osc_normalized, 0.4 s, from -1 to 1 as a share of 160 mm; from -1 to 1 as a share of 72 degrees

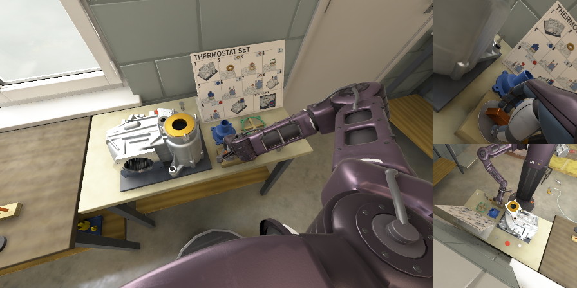R 430 -194 756, 0 0 -100, 99 -10 0, 28, tips 12 19 105, 20 60 106, 5 60 105, -8 34 56, -18 33 50. Base. Head -20 57. Camera 117 -27 1346, 52 -19 -84, -34 -94 0

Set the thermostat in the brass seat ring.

[0.000, 0.000, 0.000, 0.000, 0.000, 0.000, 0.71, 0.000, 0.057, 0.000, 0.003, -0.062, 0.004, 0.000, -0.060, 0.000, 0.000, 0.000, 0.000, 0.000, 0.000, 0.000, 0.000, 0.000, 0.000, 0.000, 0.000]
